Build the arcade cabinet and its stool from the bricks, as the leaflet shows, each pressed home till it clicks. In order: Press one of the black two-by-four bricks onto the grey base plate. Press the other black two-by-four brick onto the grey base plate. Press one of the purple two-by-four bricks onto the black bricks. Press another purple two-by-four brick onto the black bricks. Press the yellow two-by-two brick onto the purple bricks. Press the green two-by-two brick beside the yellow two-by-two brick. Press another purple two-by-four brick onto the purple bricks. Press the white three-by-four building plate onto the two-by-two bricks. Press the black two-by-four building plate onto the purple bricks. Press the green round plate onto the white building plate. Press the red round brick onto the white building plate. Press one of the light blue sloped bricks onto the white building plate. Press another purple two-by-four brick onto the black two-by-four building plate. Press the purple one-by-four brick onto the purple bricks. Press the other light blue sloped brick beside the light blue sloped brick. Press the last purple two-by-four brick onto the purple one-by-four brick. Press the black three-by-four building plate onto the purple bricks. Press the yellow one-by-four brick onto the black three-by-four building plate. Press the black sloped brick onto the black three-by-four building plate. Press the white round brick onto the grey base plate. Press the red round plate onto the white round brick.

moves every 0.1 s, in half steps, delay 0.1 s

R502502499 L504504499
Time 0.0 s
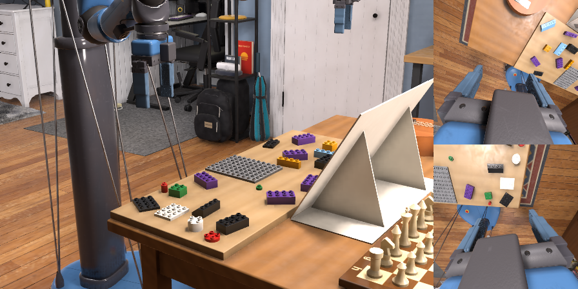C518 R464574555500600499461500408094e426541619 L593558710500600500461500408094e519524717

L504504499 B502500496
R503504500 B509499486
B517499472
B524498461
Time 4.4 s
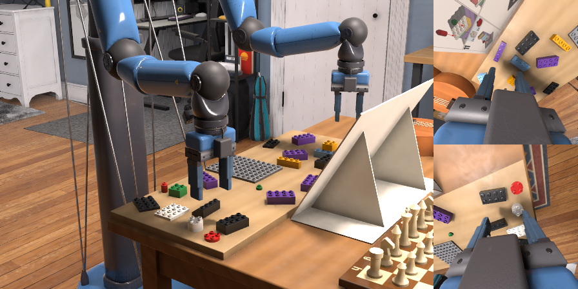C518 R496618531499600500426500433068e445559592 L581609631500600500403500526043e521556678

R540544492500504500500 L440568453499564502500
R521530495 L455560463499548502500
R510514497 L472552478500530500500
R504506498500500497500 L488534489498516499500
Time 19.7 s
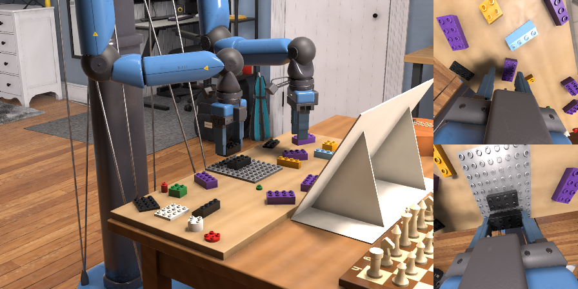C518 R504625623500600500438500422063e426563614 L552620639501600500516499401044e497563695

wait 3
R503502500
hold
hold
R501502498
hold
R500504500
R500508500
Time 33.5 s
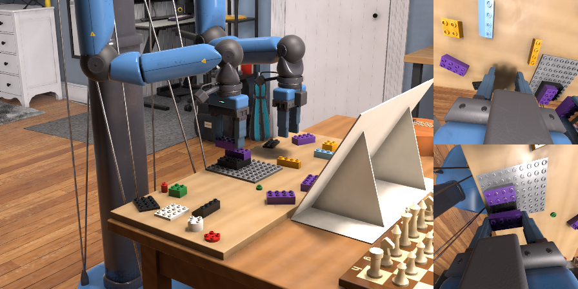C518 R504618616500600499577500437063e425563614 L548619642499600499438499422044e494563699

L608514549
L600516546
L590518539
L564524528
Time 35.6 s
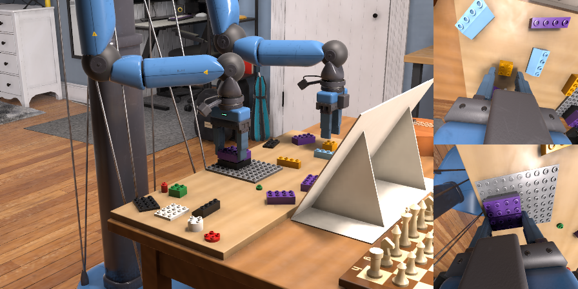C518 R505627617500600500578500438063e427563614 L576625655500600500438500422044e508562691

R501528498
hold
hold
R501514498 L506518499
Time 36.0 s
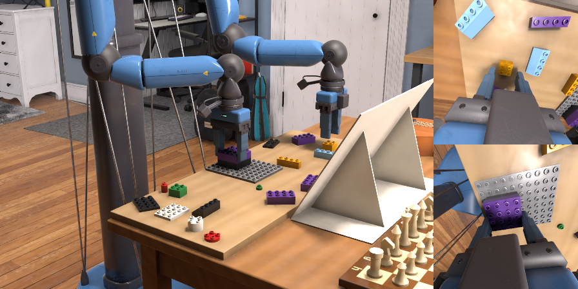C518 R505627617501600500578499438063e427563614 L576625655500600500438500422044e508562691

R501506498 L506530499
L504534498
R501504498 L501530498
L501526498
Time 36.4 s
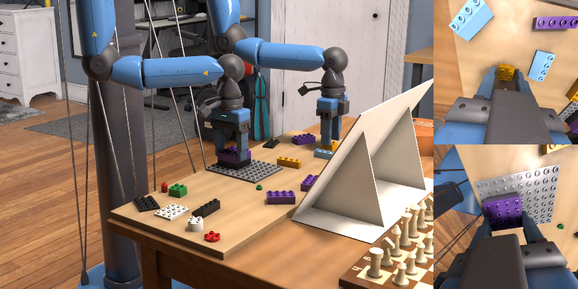C518 R505627617501600500578499438063e426563614 L577630655500600500438500422044e508562691

L503520500
L503514500
hold
L501506498
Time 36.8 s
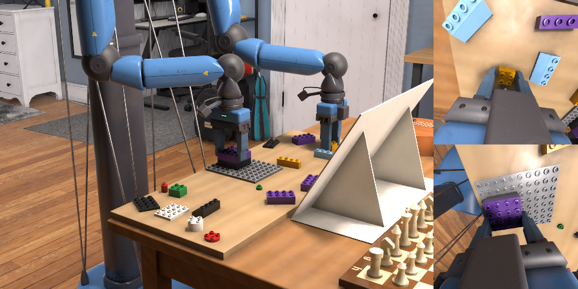C518 R505627617501600500578499438063e426563614 L577633655500600500438500422044e509562691

R501504498502500501510 L501506498500500500460
L501506498500500500460
L502504497500500500460
L501504498502500501465
hold
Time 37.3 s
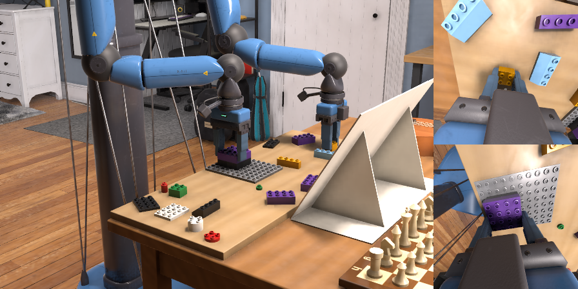C518 R505627617501600500578499438063e426563614 L577634655500600500438500422031e509562691

L501504498500500500500
hold
hold
R503504500500500500500 L504504498
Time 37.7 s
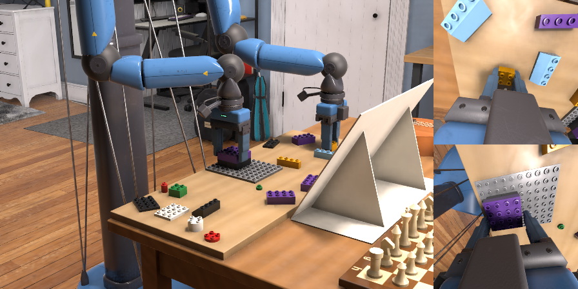C518 R504627617500600500578500438073e426563614 L576634655500600500438500422031e509562691

hold
hold
hold
R499476494500504500500 L500472497
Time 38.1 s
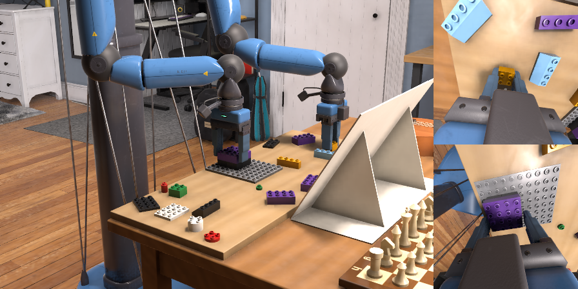C518 R505628617500600500578500438073e426563614 L577634655500600500438500422031e509562691

R492452484500512500500 L493442495
R475456463502534501500 L473434483
R458474441500554503471 L449440469
R449490427499566502500 L425456457
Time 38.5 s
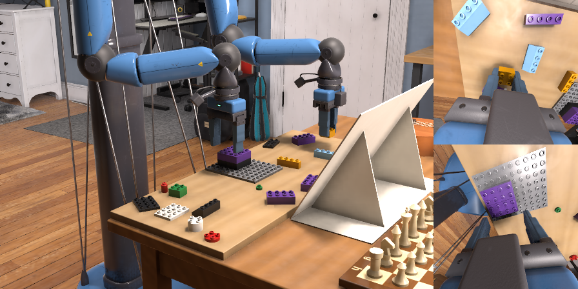C518 R501619612500600501566500425073e424563614 L573621653501600500438500422031e506562692

R446500423500570500500 L408474447
R445506422500572500500 L400488444
R445510422499572502500 L398496443
R446512423499572502500 L398502443
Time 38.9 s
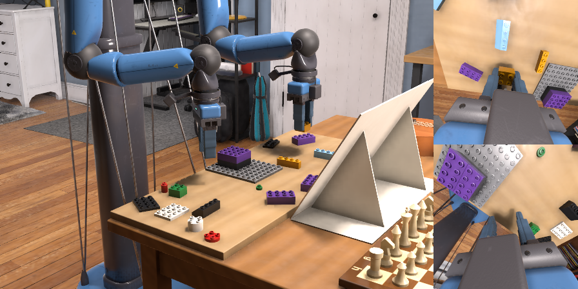C518 R488618595501600501518501402044e415563618 L552615642501600500438501422031e497563695

R446516423499572502500 L398504443
R449518427499568502500 L398506443
R454522436499560502500 L400508444
R467528453499542502500 L406512446
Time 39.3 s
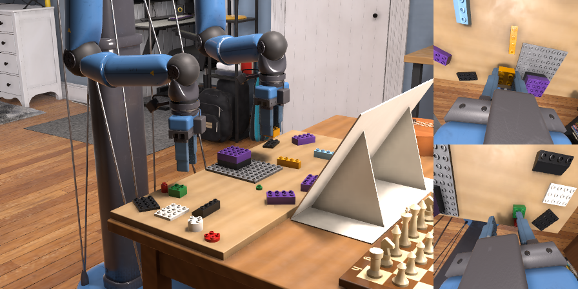C518 R477621580501600501467501406044e413562624 L530615630501600500438501422031e494563699

R482532470497526500500 L417516451
R493522485497512500500 L443522467
R498510496 L467526481
R500504500499500502500 L485520490
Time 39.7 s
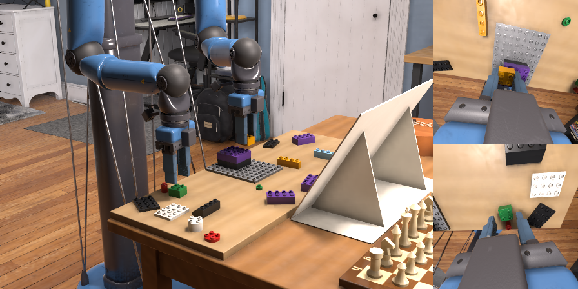C518 R473625574501600500451501413044e414562625 L514619622501600500438501422031e494563697

hold
hold
hold
L500504497
L500506497
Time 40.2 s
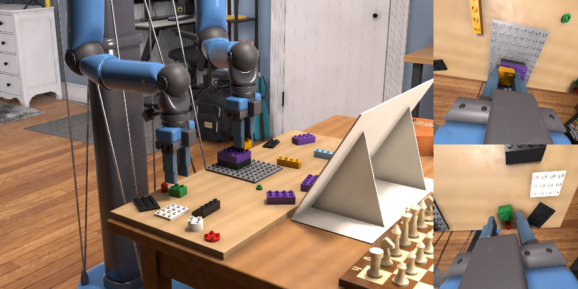C518 R473625574500600500451500413044e414562625 L513620621500600500438500422031e494563697

L501508498
L501510498
L501510498
L501510498
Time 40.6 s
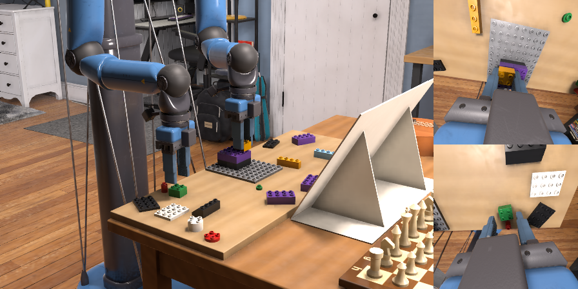C518 R473625574500600500451500413044e414562625 L513621621500600500438500422031e494563697

L501508498
hold
hold
L501512498
L501516498
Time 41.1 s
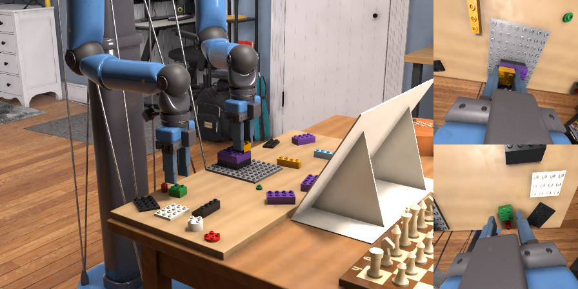C518 R473625574500600500451500413044e414562625 L513622621500600500438500422031e494563697

L501518498
L501516498
hold
L501516498
hold
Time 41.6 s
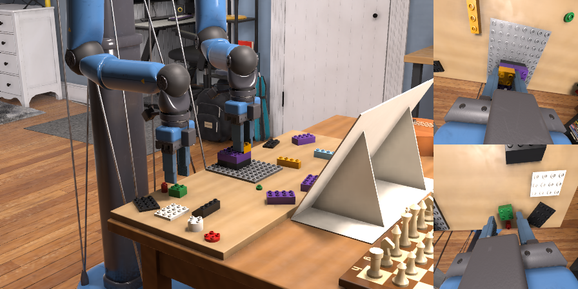C518 R472625575500600500451500413044e414562625 L513623621500600500438500422031e494563696

hold
R503516495 L501510498
R503530495 L501506498
R502532497
R501530498
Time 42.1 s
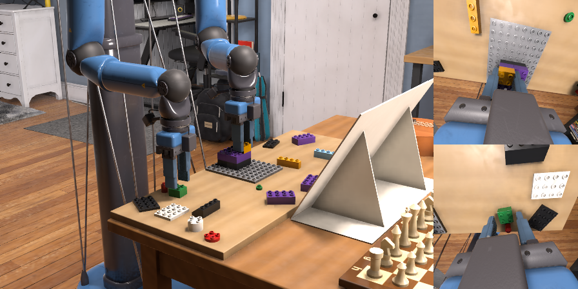C518 R473629574500600500451500413044e415562625 L513623621500600500438500422031e494563697

R503526500
R503518500
R501512498
R502508497
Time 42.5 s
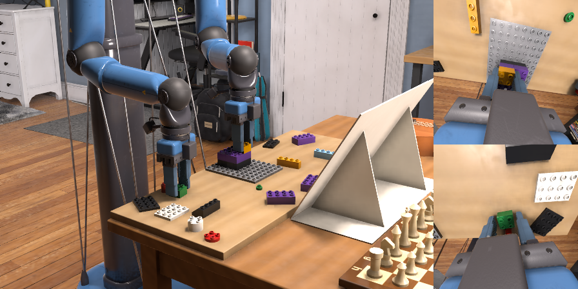C518 R473633574500600500451500413044e415562625 L513623621500600500438500422031e494563697

hold
R501506498
R501504498502500501460 L501506498500500500510
R501504498502500501460
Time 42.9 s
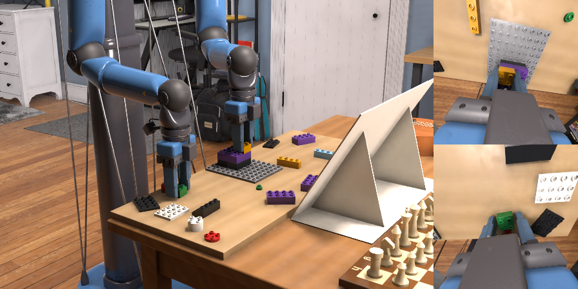C518 R473634574500600500451500413044e415562625 L513623621500600500438500422031e494563697

R503504500500500500460
hold
R501502498
R501502498500500500469
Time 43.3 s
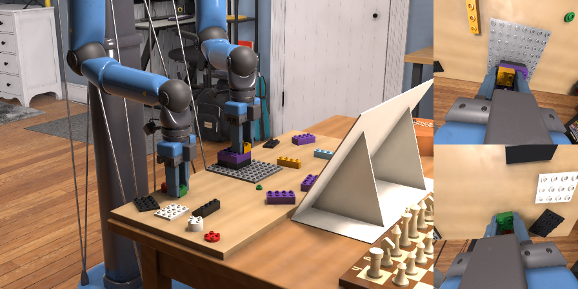C518 R473634574500600500451500413031e415562624 L513623621500600500438500422041e494563697

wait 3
R501504498
hold
hold
R504466501500494500500 L508476496
R508432506500486500500 L520452489500498500500
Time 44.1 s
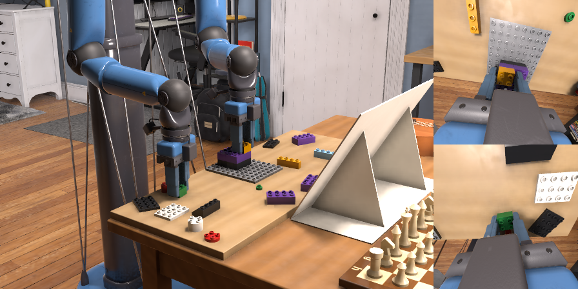C518 R473634574500600500451500413031e415562624 L513623621500600500438500422041e494563697

R517430517500464500500 L550456474500492500500
R529444532502442501500 L580474459502488501535
R539460542502430501500 L601490446502486501500
R547474548502424501500 L610502441500484500500
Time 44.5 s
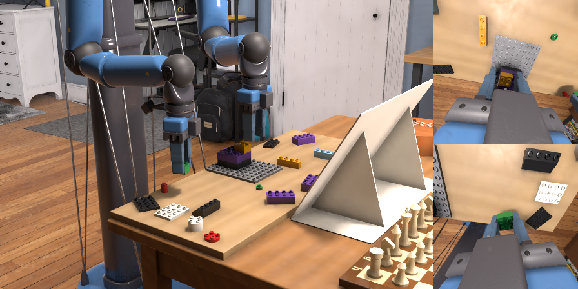C518 R476619578500600500475500403031e414562624 L523614616500600500442500419041e497563689

R552482554502422501500 L610510441500484500500
R557484562500422500500 L609514442500484500500
R566488573501422498500 L604518446501486498500
R573492581503424500500 L593522451500488497500
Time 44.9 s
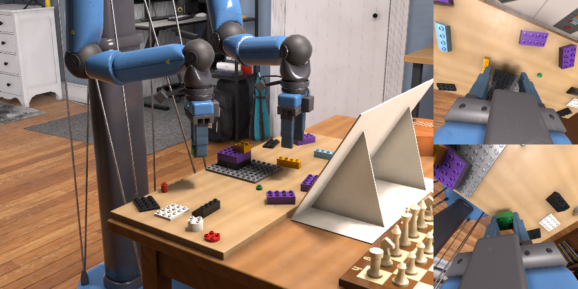C518 R487613590500600499533499406031e415563619 L546614603499600500452500412067e509558671

R575500585502434501500 L567528464498490499500
R575508582503450500500 L539532479498494499500
R559516566503468500500 L517524490
R538520544501484498500
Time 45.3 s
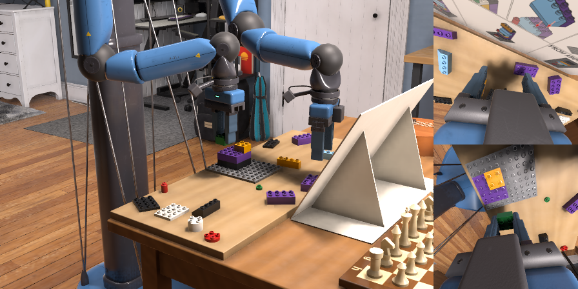C518 R503613608500600499573500432031e426563614 L561619596499600500459500409076e519550660

R519516521
hold
L501506496
hold
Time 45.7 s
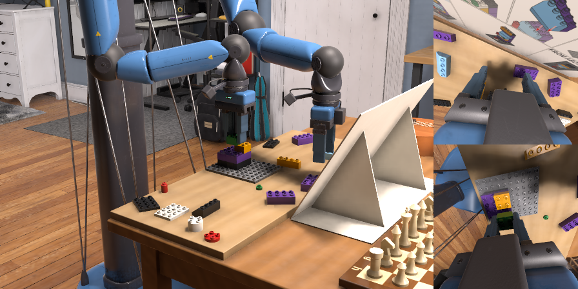C518 R508615614500600500578499438031e430563614 L561620596500600500459500409076e519550660

hold
hold
L504506498
L505506496
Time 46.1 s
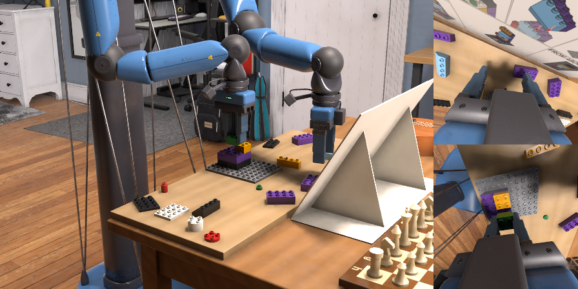C518 R508615614500600500578500437031e430563614 L561620595500600500459500409076e519550660

hold
hold
hold
R503516500
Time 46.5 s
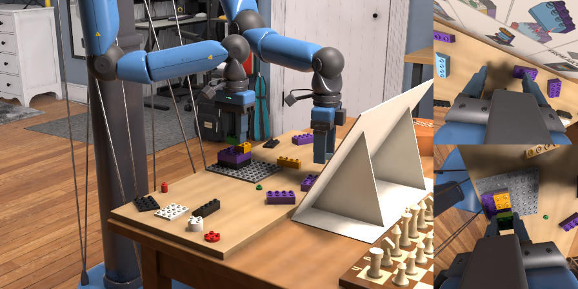C518 R508615614500600500578499437031e430563614 L562620595500600500459500409076e520550660

R503528500500500503500
R502528501
R502522501
R503518500
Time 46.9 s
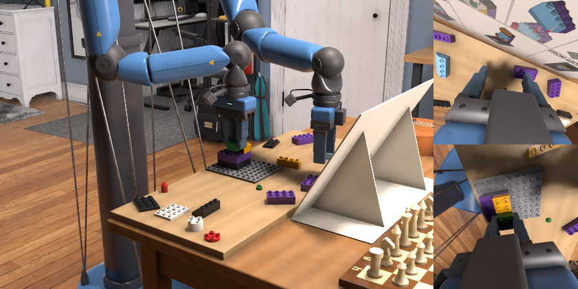C518 R508619615499600500578501437031e430563614 L562620595500600500459500409076e520550660

R503514500
R503510500
R503510500
hold
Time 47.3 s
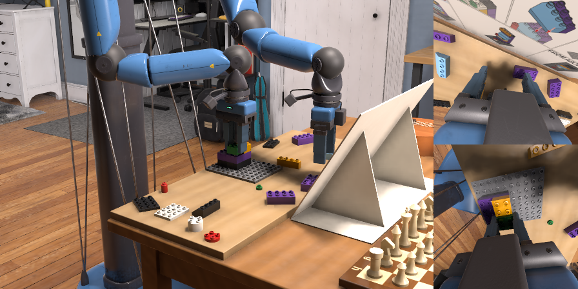C518 R508622615499600500578501437031e430563614 L562620595500600500459500409076e520550660

hold
R502506501
R500508503
hold
hold
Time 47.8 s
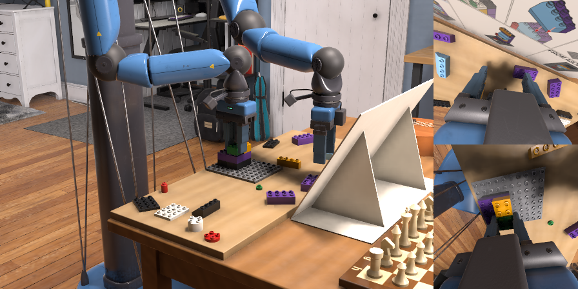C518 R508622615499600500578500437031e430563614 L562620595500600500459500409076e520550660

R502510501
R502516501
R500518500
R500516500
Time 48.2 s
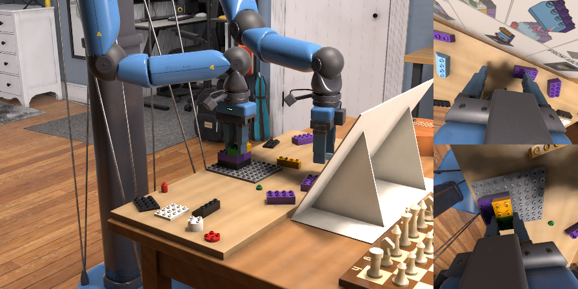C518 R508623615499600499578500437031e430563614 L561620595500600500459500409076e520550660

hold
hold
R500510500
R500506500502500501510
hold
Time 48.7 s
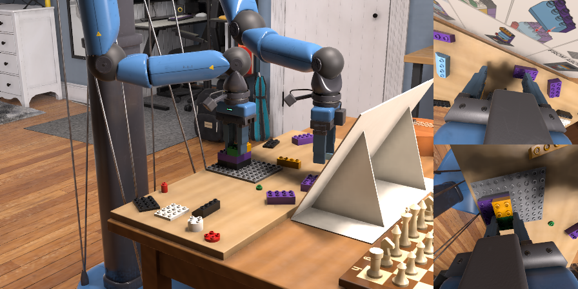C518 R508623615500600500578500437031e430563614 L562620595500600500459500409076e520550660

R502504501
hold
hold
R501504498
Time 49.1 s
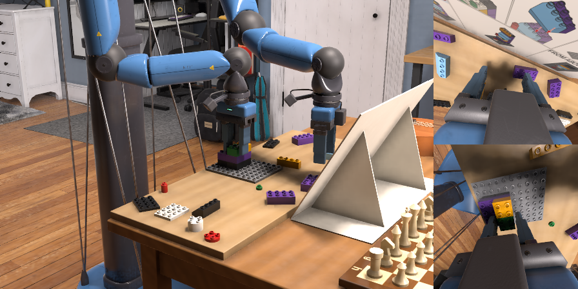C518 R508623615499600500578501438041e430563614 L562620595500600500459500409076e520550660

R501500498
R499474494500502500500
R495450487500508500500 L499506492
R480452462500524500500 L480514469
R464468433500542500535 L461522444
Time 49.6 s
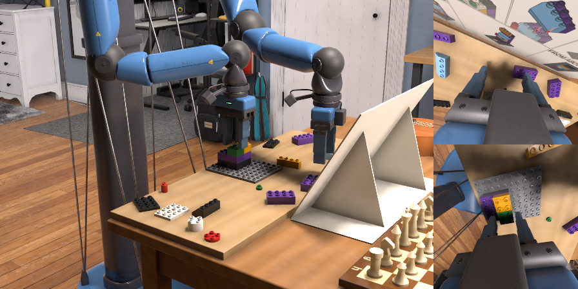C518 R507617614500600500576500436041e429563614 L561621595500600500459500409076e520550659

R453488411500558500500 L459526440
R445506398500566500500 L467526453
R442516395499570502500 L484518474
R443520397499570502500 L498510489
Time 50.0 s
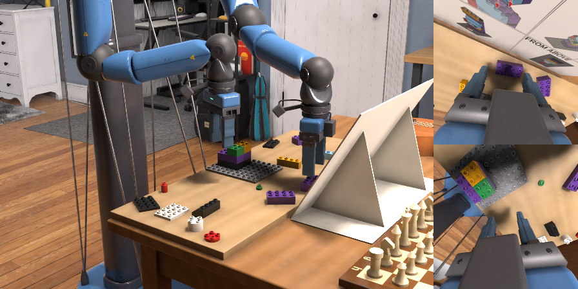C518 R497612596500600501545501411053e422563616 L553625584500600500459500409076e519545651

R445522398497568500500
R444524399497568500500
R443528396499570502500
R443530396499568502500
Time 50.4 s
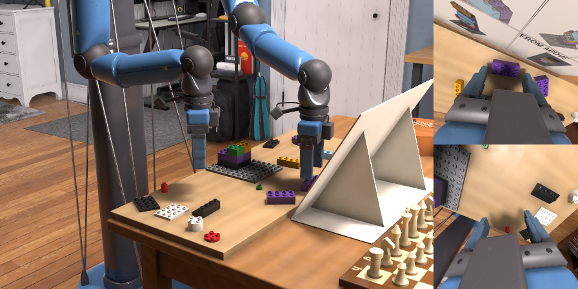C518 R484616574501600501494501400076e421563619 L552625584500600500459500409076e519545650

R447532402499562502500
R454534416498556503500
R469534439498540503500
R481534465499522502500
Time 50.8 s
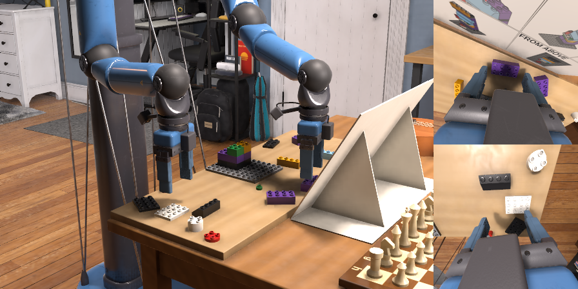C518 R472622554501600501449501414076e426563616 L552625583500600500459500409076e519545650

R493522483497510500500
R499510494
hold
hold
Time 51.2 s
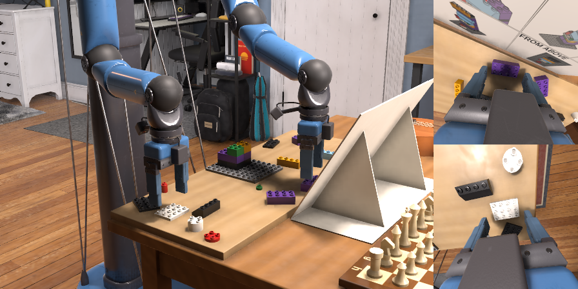C518 R470626549500600500440500420076e427563614 L552625583500600500459500409076e519545650

L502518497
L502530497
L502534497
L503534495500498500500
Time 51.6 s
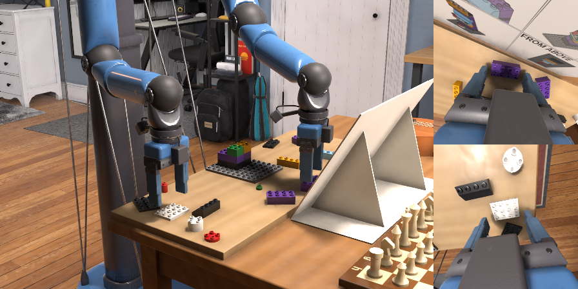C518 R470627549500600500440500420076e427563614 L552628584500600500459500409076e519544649

L503528495
L503520495
L503516495
L503514495
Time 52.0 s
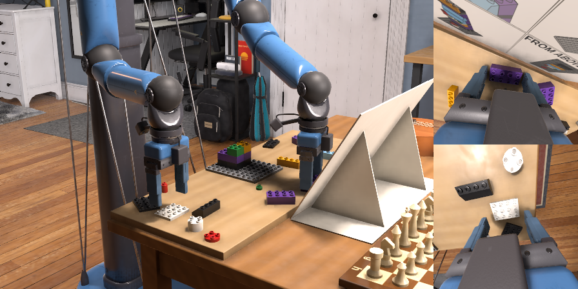C518 R470627549500600500441500420076e427563614 L552633584500600500460500409076e521542647

hold
hold
L505506493500500500460
L505508493500500500460
L505508493500500500460
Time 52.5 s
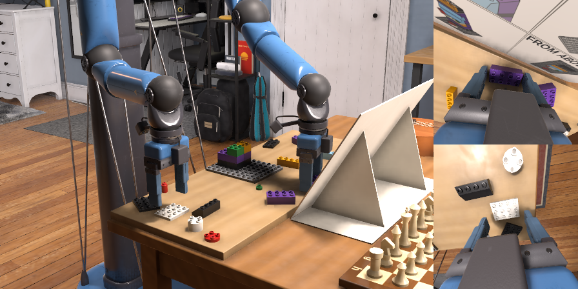C518 R470627549500600500441500420076e427563614 L552633584500600500460500409076e521541646

L503506495
L503506495502500501460
L503508495502500501490
L505506493500500500490
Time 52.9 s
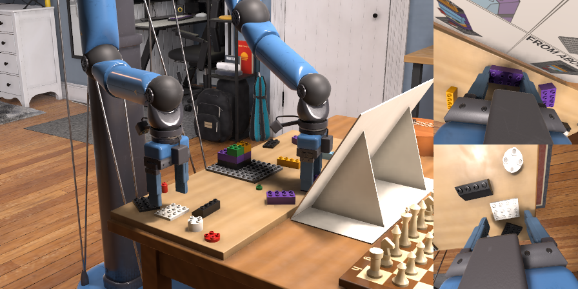C518 R470627549500600500441500420076e427563614 L552634584500600500460500409063e521541646

L503508495500500500490
hold
hold
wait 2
L501472496500502500500
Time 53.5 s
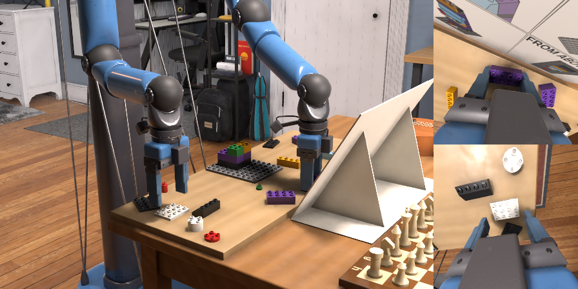C518 R470627549500600500441500420076e427563614 L552634584500600500460500409063e521541646

L496440502500504500500
L476432520500508500500
L454438538502512501500
L432452555502516501500
